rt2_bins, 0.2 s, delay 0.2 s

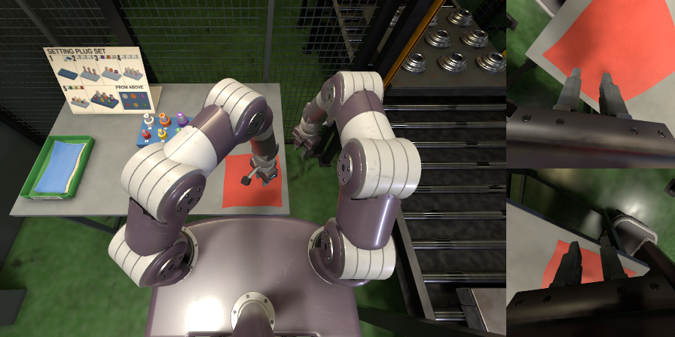R 479 -196 126, 1 1 -100, -79 -61 -1, 29. L 353 -38 124, 1 0 -100, 80 61 0, 29. Base. Head 0 63. Camera 6 -3 899, 45 0 -89, 0 -100 0

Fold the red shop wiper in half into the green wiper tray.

0 123 133 126 128 128 118 118 130 138 126 129 128 117 118 128 128 128 128 128
